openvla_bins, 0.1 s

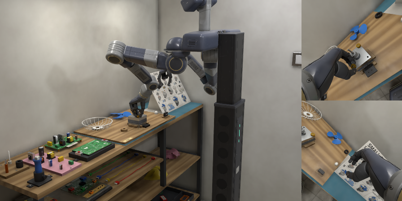R 95 -110 2211, 2 97 25, -94 -7 34, 29, tips 15 25 124, 24 69 125, 6 69 125, -10 41 66, -21 39 59. L -71 85 1981, 2 97 24, 77 14 -62, 11, tips 15 -34 124, 24 -61 125, 6 -60 124, -10 -43 56, -22 -42 51. Base. Camera 1476, -2 -97 -24

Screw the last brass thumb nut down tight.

128 128 128 128 128 128 77 128 128 128 128 128 128 128 128 128 128 128 128 128 128 128 128 128 128 128 124 127 0 128 134 130 130 125 129 128 126 129 129 129 128 128 128 128 128 128 128
